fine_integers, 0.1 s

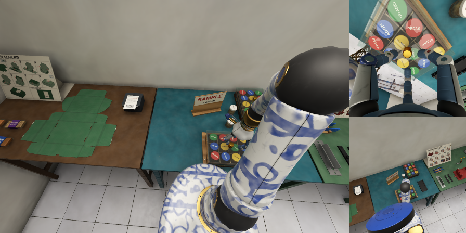R 356 -114 132, 0 3 -100, 23 -97 -3, 49, tips 0 -33 147, 28 16 147, -28 16 146. Base. Camera 13 157 795, 58 5 -81, 8 -100 0
35623,-11411,13184,-30910,-3527,-11,4928,0,-3287,14656,2841,1612,14659,-2804,1620,14638,0,0,0

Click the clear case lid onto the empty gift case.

35524,-11415,16764,-30906,-3530,26,4948,0,-3299,14679,2852,1631,14598,-2783,1591,14579,4,17,0
